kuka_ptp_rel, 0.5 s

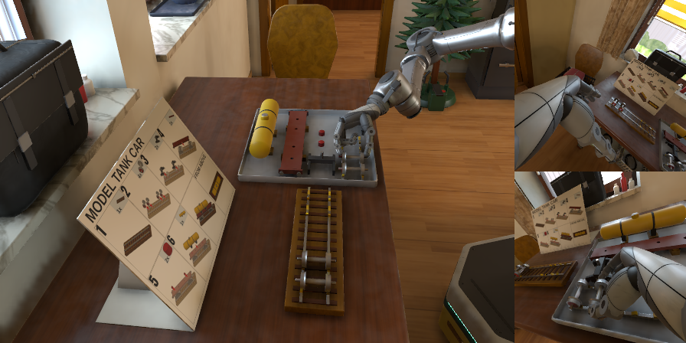R joints 26 64 -50 122 9 -38 127, 624 -198 43, 30 75 -59, 92 -39 -3, 35, tips 13 14 134, 17 83 136, 7 47 80, -11 43 71. L joints -52 101 54 135 72 -30 109, 532 350 291, 31 -76 -57, -88 -45 12, 104, tips 9 10 133, 25 -112 135, 6 -113 135, -11 -113 131. Torso joints 576. Base. Camera 1066 740 707, -15 -80 -58, -97 22 -5

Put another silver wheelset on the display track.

R: PTP_REL {A1 0.86, A2 0.87, A3 0.18, A4 1.16, A5 1.24, A6 -0.87, A7 0.04}
R: GRIP(19.4)
R: SET_thumb({thumb_x 0.9, thumb_y 11.2, thumb_z -2.2})
R: SET_index({index_x 0.3, index_y -9.7, index_z -1.7})
R: SET_middle({middle_x 0.0, middle_y 0.1, middle_z -4.5})
R: SET_ring({ring_x 0.0, ring_y -0.7, ring_z -3.8})
L: PTP_REL {A1 0.01, A2 -0.05, A3 0.03, A4 0.03, A5 0.02, A6 -0.03, A7 -0.03}
